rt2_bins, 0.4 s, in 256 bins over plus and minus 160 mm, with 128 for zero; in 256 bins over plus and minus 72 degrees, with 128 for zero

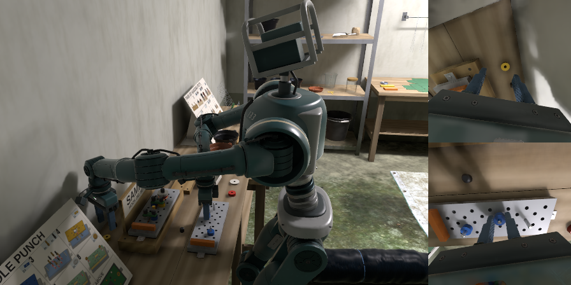R 281 22 43, -1 -1 -100, 17 -99 1, 24. L 592 172 81, 0 1 -100, 86 -51 0, 57. Base. Camera 50 1035 781, 17 -90 -40, -98 -18 -2

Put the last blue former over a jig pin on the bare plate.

0 128 128 121 128 128 128 252 128 128 128 128 128 128 123 128 128 128
